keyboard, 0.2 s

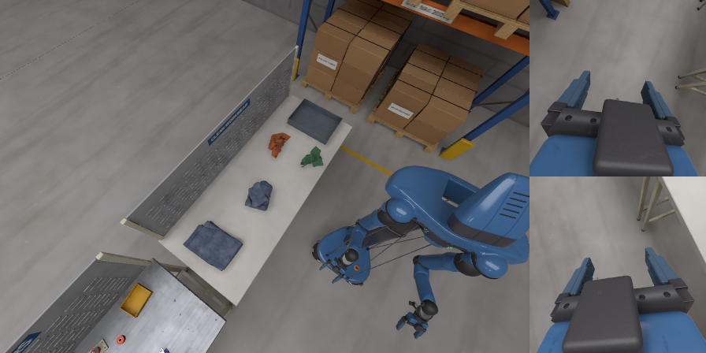R 456 1535 31, -49 74 -46, -68 0 73, 94. L 891 1535 -274, -26 74 -62, -92 0 39, 94. Base. Camera 1799, 3 91 42, 100 -3 0

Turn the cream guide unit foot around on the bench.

B 28 0 0.0
